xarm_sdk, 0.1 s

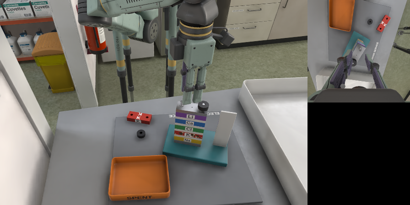R 739 139 216, -1 0 -100, -97 -26 1, 36. Base. Camera 1163 66 559, -74 -2 -67, -1 100 -2
arm.set_servo_cartesian([739.2, 139.2, 215.7, 179.5, 0.2, -75.1])
arm.set_gripper_position(254)
base.move(0.0, 0.0, 0.0)

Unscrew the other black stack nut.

arm.set_servo_cartesian([747.7, 172.7, 211.7, 180.0, 0.2, -85.6])
base.move(0.1, -0.3, 0.0)
